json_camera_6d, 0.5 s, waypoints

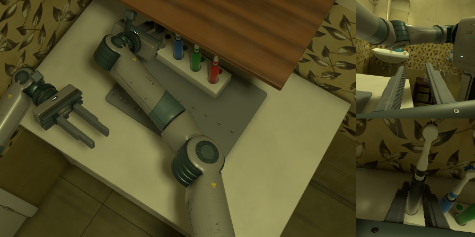R -52 -267 1309, 43 -42 80, 84 52 -18, 26. L -202 46 1131, 77 54 -32, -62 57 -53, 40. Base. Camera 2109, 0 -34 -94
{"right": {"position": [-0.052, -0.267, 1.309], "rotation": [0.342, -0.748, -0.569, 0.836, 0.519, -0.178], "gripper": 0.026}, "left": {"position": [-0.202, 0.046, 1.131], "rotation": [0.107, -0.616, -0.781, -0.624, 0.570, -0.535], "gripper": 0.040}, "base": [0.000, 0.000, 0.000]}

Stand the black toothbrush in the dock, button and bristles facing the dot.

{"right": {"position": [-0.049, -0.272, 1.316], "rotation": [0.348, -0.746, -0.568, 0.822, 0.534, -0.199], "gripper": 0.000}, "left": {"position": [-0.202, 0.046, 1.131], "rotation": [0.109, -0.615, -0.781, -0.623, 0.570, -0.535], "gripper": 0.040}, "base": [0.000, 0.000, 0.000]}
